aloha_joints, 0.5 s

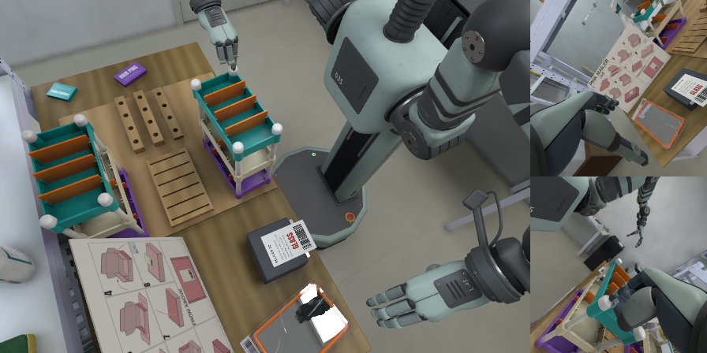R joints 135 55 67 110 32 -53 -89, 396 -105 1080, -5 27 -96, -6 96 28, 0, tips 18 37 68, 14 43 105, 5 37 62, -8 34 56. L joints 160 -3 -86 109 -76 -30 -19, 338 447 1118, 0 0 -100, -100 0 0, 81, tips 13 10 103, 18 -89 104, 3 -89 105, -11 -90 102. Torso joints 652. Base. Camera 575 385 1576, -24 -37 -90, -91 41 8
[2.789, -0.050, -1.496, 1.903, -1.326, -0.524, -0.325, 1.00, 0.013, 0.010, 0.103, 0.018, -0.089, 0.104, 0.003, -0.089, 0.105, -0.011, -0.090, 0.102, 2.351, 0.961, 1.177, 1.916, 0.564, -0.932, -1.555, 0.00, 0.018, 0.037, 0.068, 0.014, 0.043, 0.105, 0.005, 0.037, 0.062, -0.008, 0.034, 0.056, 0.652, 0.000, 0.000, 0.000]

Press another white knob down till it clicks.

[2.789, -0.052, -1.491, 1.894, -1.326, -0.527, -0.314, 1.00, 0.013, 0.010, 0.103, 0.018, -0.089, 0.104, 0.003, -0.089, 0.105, -0.011, -0.090, 0.102, 2.330, 0.953, 1.155, 1.925, 0.572, -0.912, -1.571, 0.00, 0.018, 0.037, 0.068, 0.015, 0.038, 0.103, 0.005, 0.037, 0.062, -0.008, 0.034, 0.055, 0.650, 0.000, 0.000, 0.000]
